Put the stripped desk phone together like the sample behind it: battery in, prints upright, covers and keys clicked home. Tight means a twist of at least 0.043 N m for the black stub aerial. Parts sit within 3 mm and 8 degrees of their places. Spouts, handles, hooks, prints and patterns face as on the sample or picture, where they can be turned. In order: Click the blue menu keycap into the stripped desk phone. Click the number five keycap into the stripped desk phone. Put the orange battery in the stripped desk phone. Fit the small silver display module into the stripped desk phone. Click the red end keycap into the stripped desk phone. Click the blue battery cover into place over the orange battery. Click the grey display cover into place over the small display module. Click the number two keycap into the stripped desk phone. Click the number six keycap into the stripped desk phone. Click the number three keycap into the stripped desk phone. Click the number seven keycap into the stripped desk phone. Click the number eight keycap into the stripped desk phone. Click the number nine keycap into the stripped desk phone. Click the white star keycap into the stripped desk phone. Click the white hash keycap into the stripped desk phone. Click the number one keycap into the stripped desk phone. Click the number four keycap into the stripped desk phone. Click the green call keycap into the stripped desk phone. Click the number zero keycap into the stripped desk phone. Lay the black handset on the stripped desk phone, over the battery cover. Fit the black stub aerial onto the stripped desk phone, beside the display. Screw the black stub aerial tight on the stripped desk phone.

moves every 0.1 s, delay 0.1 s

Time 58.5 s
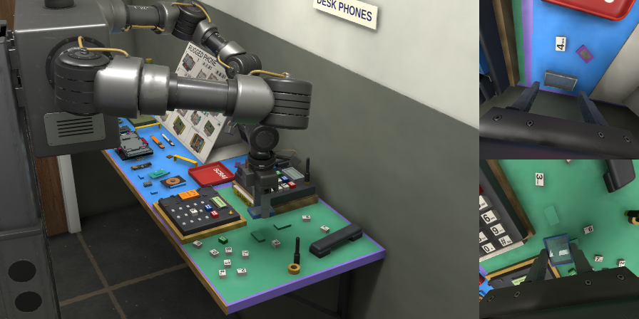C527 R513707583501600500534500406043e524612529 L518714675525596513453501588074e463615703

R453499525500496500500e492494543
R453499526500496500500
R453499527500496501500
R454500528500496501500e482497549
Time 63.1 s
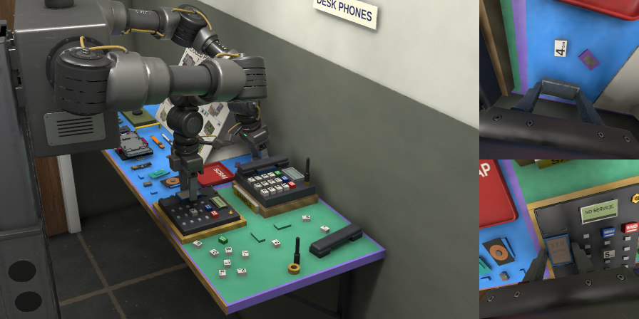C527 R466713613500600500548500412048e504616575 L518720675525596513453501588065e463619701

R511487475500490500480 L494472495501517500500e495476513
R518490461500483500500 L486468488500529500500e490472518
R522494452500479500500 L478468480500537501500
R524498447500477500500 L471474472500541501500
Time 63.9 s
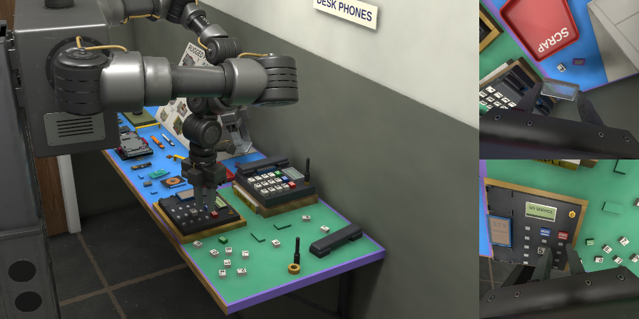C527 R481707583501600500582500443028e520608547 L503700660526596491532500595065e456604712

R525501446500476500500 L472494458500543501500e509497492
R525502445499476500500 L473495457500543501500
R525502446499476500500e501492435 L475496456500542500500
R525503447500475500500e495497428 L476497455500542500500
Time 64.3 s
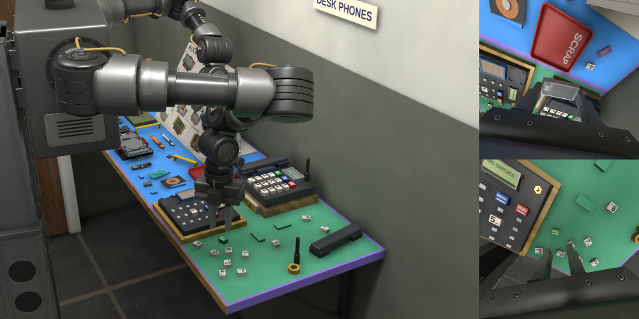C527 R491707561500600500596500473028e525606521 L492698643517596478580500560065e459602709

R523506449500475500500e489505428 L478498455500543500500
R518511458500478500500e487510443 L480500454500543501500
R514514470500481500500 L483500453500542501500
R508514484499487500500 L487502453500542500500e530497448
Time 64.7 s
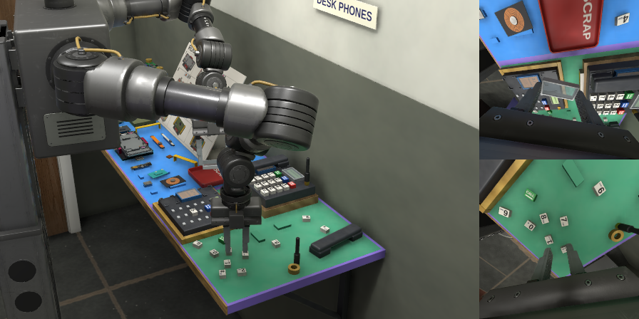C527 R501710541500600501600500506028e522607494 L483697625501596473600500503065e469601697

R503511495499492500500 L492505454499542500500e529498443
R501505500500496500500e499504501 L504512459500542500500e525501440
L514519468500541500500e520505441
L518522481500538500500
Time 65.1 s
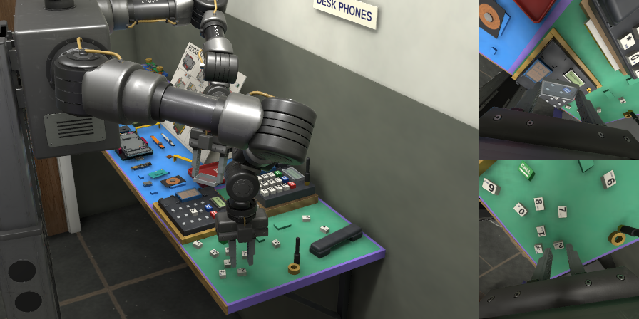C527 R503714537500600500598500520028e520610489 L480699606485596477585500447065e481601674

L515523494500533500500
R499500501 L509518502499523499500
L504511503499513499500
L501505502500506499500
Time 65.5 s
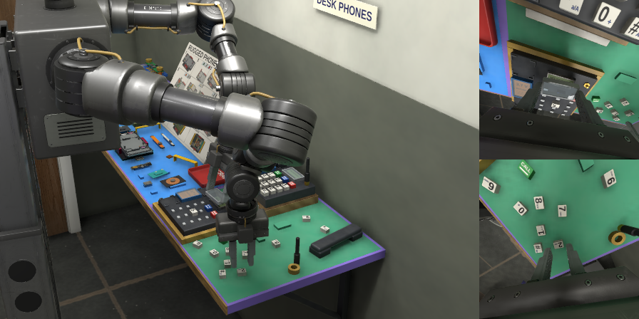C527 R503714536500600500598500520028e520609489 L487708602476596486552500415065e485603658

hold
hold
hold
R500500500
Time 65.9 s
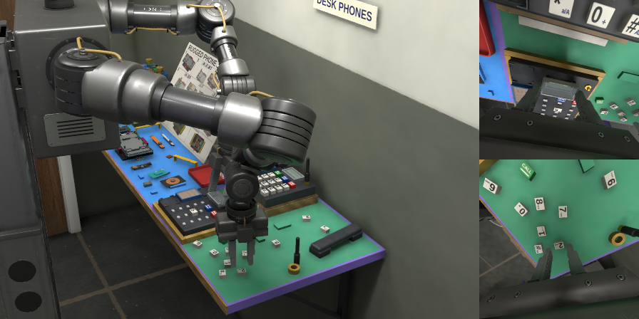C527 R503714537500600500598500520028e520610489 L487709602476596487548500412065e485604657

L499501500
L499503500
L500506500
L500507500
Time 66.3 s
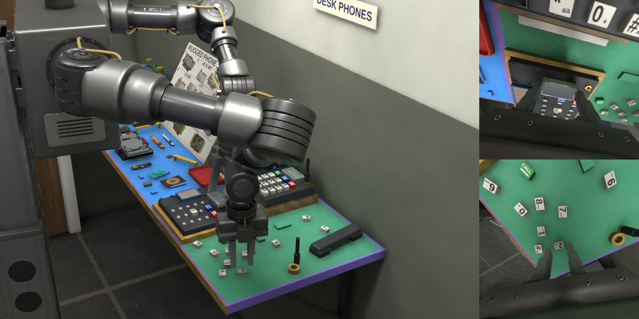C527 R503714537500600500598500520028e520610489 L487710602476596487548500412065e485604657

L500507500
L500506500
L500506500
L500508500
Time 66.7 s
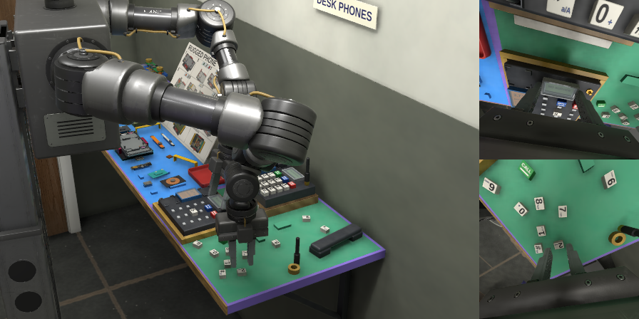C527 R503714537500600500598500520028e520610489 L487712602476596487548500412065e485606656

L500509500
L500509500
L500507500
L500503500
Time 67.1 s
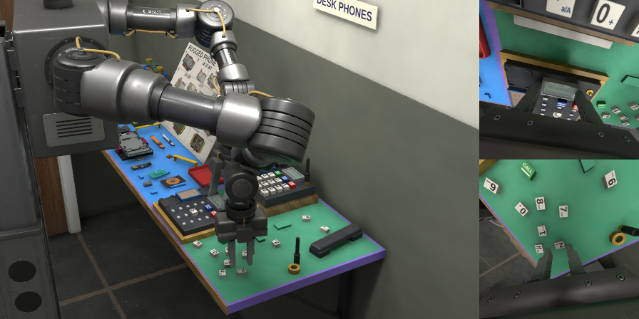C527 R502714537500600500598500520028e520610489 L487713602476596487548500412065e485607656

L500501500
hold
hold
hold
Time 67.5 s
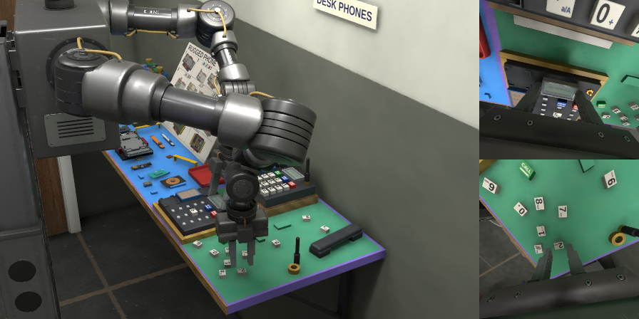C527 R503714537500600500598500520028e520610489 L487713602476596487548500412065e485607656

hold
R500507500 L500501500500500500510
R499514501 L500501500500500500506
R499516500
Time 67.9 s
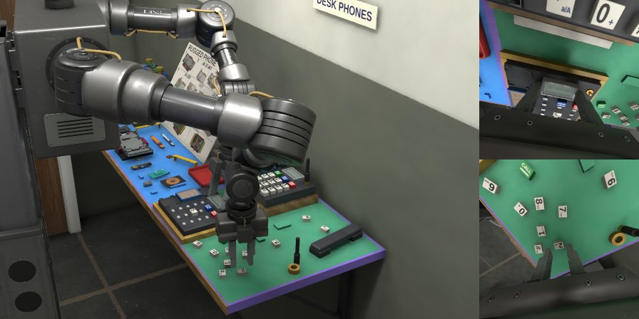C527 R503715537500600500598500520028e520610489 L487713602476596487548500412065e485607656

R500512500
R500508500
R500504501500501500472e498507498
Re498505497
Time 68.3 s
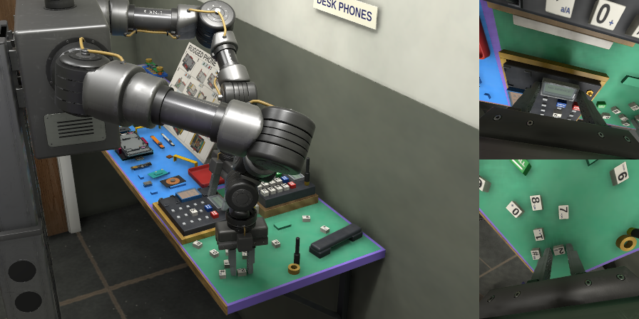C527 R503720537500600500598500520028e520614490 L487713602476596487548500412071e485607656

hold
hold
R500499500 L500499500
R500494500 L500494500
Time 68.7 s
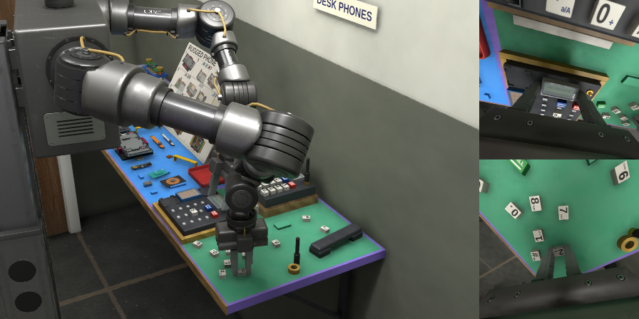C527 R503721537500600500598500519019e519616489 L487713602476596487548500412071e485607656

R500488500500498499500 L498488501500501500500
R498479503500491499500 L491486507500506499500
R495472508500483500500 L484487516501513497460
R489473523500472501500 L486492532501521496460e499480513
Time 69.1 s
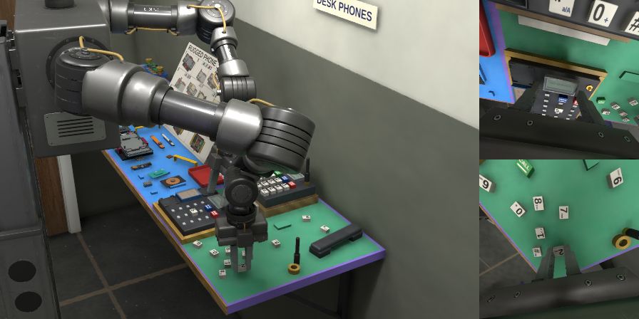C527 R503716537501600500597499524019e520612489 L486709603476596488545500411071e485603657

R483480538499464500500 L494496546501527495460e496483520
R479488547499460500500 L504499555501530494500e494490529
R478493550499459500500 L510500557501531494472e491499535
R478496549500459500500 L515501555500531494500e489503538
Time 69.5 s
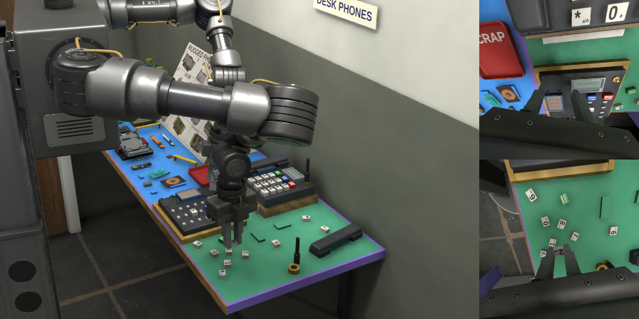C527 R496708550500600500576500565019e524607506 L482707619480598497512499401041e484597666

R477498548500459500500 L517502553500532494500e488502537
R477499548500459500500 L520502551499531494500e486501537
R477500548500459500500 L522503549498531494500e483508539
R478500549500459500500 L526504549497532494500e481511539
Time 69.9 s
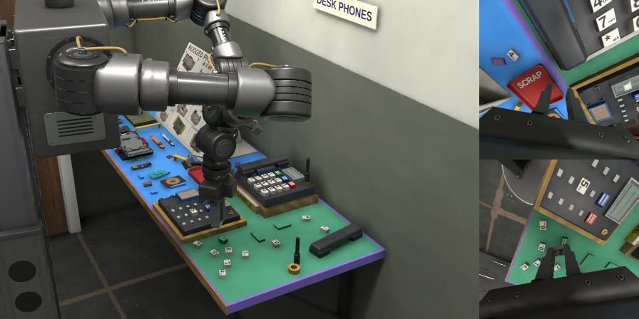C527 R487707569500600500529500596019e524608532 L489707641489599503469500405028e478598681

R479501547500460501500 L527507545497531495500e481514533
R481504540500463501500 L525511536497528495500e486512523
R486505530501468500500 L521513524497524496500e490514515
R492506516501478500500 L513512512498517497500e493513509
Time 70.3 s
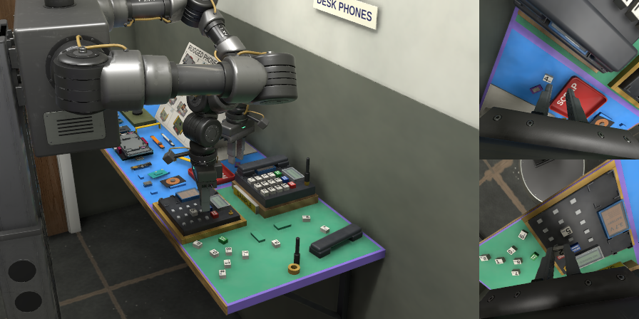C527 R478707588500600499473501596019e518608553 L499710659497600502432500426028e471602694

R497506507500487500500 L506508504499510498500e495512506
L502505500500505499500
hold
hold
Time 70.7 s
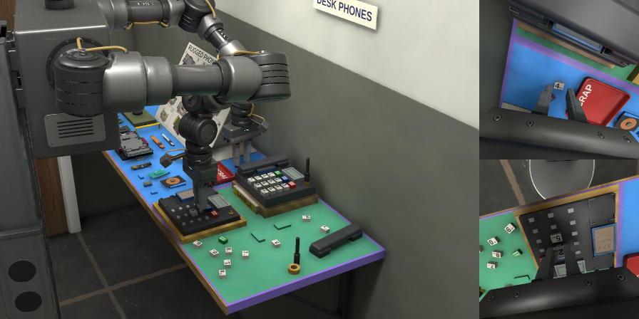C527 R476710593500600500452500588019e516610558 L503714663500600500421500439028e469607697

hold
R500504499
R499507499
R499508500
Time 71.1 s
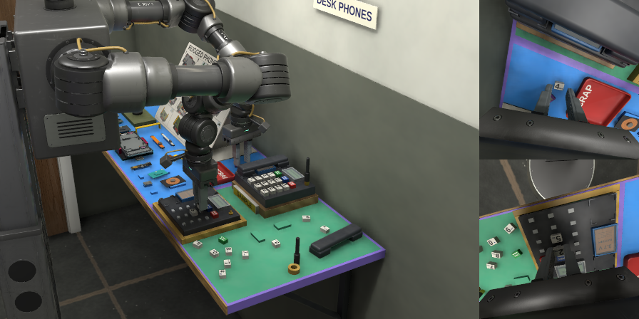C527 R476711593500600500452500588019e516610558 L503714662500600500420501439028e469607697

R500507500
R500506500
R500506500
R500507500
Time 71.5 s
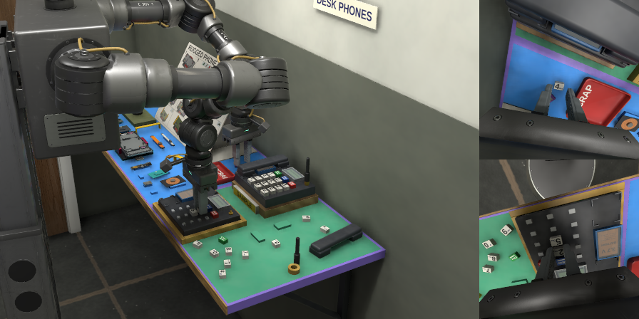C527 R476713593500600500452500588019e515613558 L503714662500600500420501439028e469607696

R500510500
hold
hold
R500506500
R500502500
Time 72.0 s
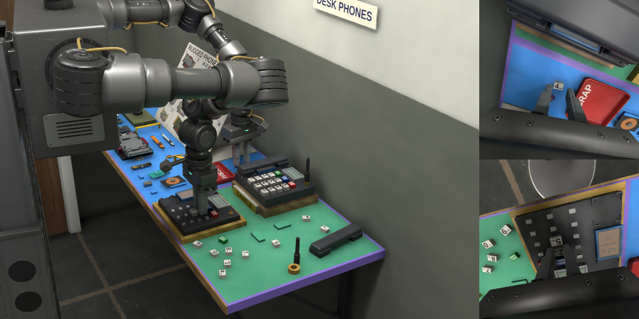C527 R476713593500600500452501588019e515613558 L503714662501600501420501439028e469607696

hold
R500501500 L500499500
hold
hold
